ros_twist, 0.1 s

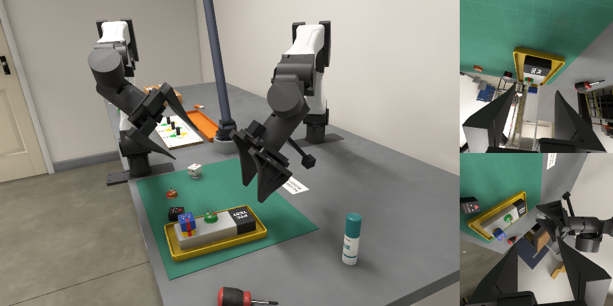R 341 -200 181, 58 62 -53, -23 75 63, 75. L 437 -76 87, 4 -68 -73, 100 5 1, 73. Camera 984 -286 421, -88 26 -39, 30 95 -6

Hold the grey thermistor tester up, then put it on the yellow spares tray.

right_twist: {linear: {x: 0.000, y: 0.000, z: 0.000}, angular: {x: 0.00, y: 0.00, z: 0.00}}
right_gripper: {position: 0.075}
left_twist: {linear: {x: -0.020, y: 0.024, z: 0.018}, angular: {x: 0.04, y: 0.07, z: -0.01}}
left_gripper: {position: 0.073}
